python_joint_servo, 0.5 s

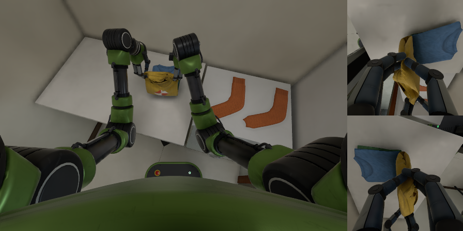R joints -23 23 111 -8 -96 -160, 562 -14 988, -4 11 -99, -100 -4 4, 0, tips 0 -4 142, 12 2 143, -12 11 147. L joints -4 23 111 19 -99 169, 581 140 985, -9 -9 -99, 89 -45 -4, 0, tips 0 6 142, 12 -6 144, -12 -11 146. Torso joints 590. Base. Camera 94 1 1572, 40 0 -92, 0 -100 0
right.servo_j([-0.404, 0.403, 1.939, -0.143, -1.681, -2.795])
right.gripper.move(0.000)
right.move_thumb(0.000, -0.004, 0.142)
right.move_index(0.012, 0.002, 0.143)
right.move_middle(-0.012, 0.011, 0.147)
left.servo_j([-0.066, 0.401, 1.932, 0.330, -1.727, 2.942])
left.gripper.move(0.000)
left.move_thumb(0.000, 0.006, 0.142)
left.move_index(0.012, -0.006, 0.144)
left.move_middle(-0.012, -0.011, 0.146)
torso.move(0.590)
base.move(0.000, 0.000, 0.000)

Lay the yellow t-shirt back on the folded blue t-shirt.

right.servo_j([-0.347, 0.502, 1.714, -0.101, -1.621, -2.783])
right.move_thumb(0.000, 0.009, 0.135)
right.move_index(0.012, -0.006, 0.139)
right.move_middle(-0.012, -0.006, 0.139)
left.servo_j([-0.077, 0.510, 1.696, 0.290, -1.667, 2.937])
left.move_thumb(0.000, -0.007, 0.135)
left.move_index(0.012, 0.004, 0.139)
left.move_middle(-0.012, 0.003, 0.140)
